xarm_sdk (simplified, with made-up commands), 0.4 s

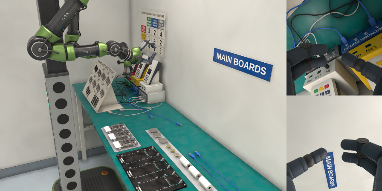R 388 -231 1263, 98 -4 20, -20 1 98, 21, tips 0 -20 129, 12 18 131, -12 19 131. L 415 261 958, 4 -4 -100, 66 75 0, 21, tips 0 20 129, 12 -18 131, -12 -18 131. Base. Camera -221 -1462 1557, 37 85 -38, 92 -40 0
right.set_servo_cartesian([387.5, -231.1, 1263.3, 78.7, 0.0, 87.8])
right.set_gripper_position(140)
right.move_thumb(0.0, -19.5, 129.2)
right.move_index(11.5, 18.1, 131.0)
right.move_middle(-11.5, 18.7, 130.9)
left.set_servo_cartesian([415.4, 261.1, 957.7, -180.0, 3.3, 138.8])
left.set_gripper_position(141)
left.move_thumb(0.0, 19.7, 129.5)
left.move_index(11.5, -18.1, 130.6)
left.move_middle(-11.5, -18.5, 130.7)
base.move(0.0, 0.0, 0.0)

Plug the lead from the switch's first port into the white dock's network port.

right.set_servo_cartesian([387.7, -231.0, 1263.3, 78.7, 0.0, 87.8])
right.set_gripper_position(141)
right.move_thumb(0.0, -20.2, 129.0)
right.move_middle(-11.5, 19.0, 130.9)
left.set_servo_cartesian([414.6, 138.3, 947.5, -179.7, 2.9, 124.2])
left.set_gripper_position(142)
left.move_thumb(0.0, 19.3, 129.3)
left.move_index(11.5, -18.2, 130.6)
left.move_middle(-11.5, -18.6, 130.7)
base.move(-0.1, 0.0, 0.0)
